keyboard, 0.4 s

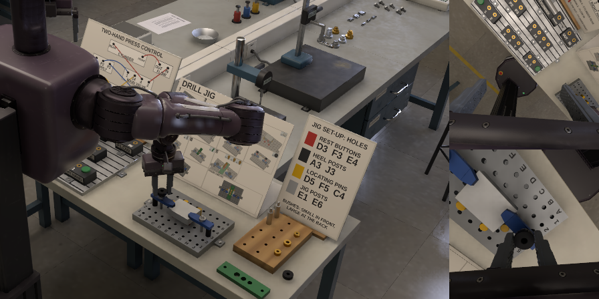R -82 1184 1495, 0 100 0, -96 0 -28, 29. L -412 821 1695, 0 100 0, 99 0 14, 110. Base. Camera 1274, 5 57 82, 100 -8 0

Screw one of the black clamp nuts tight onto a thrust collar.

R> e32 x11
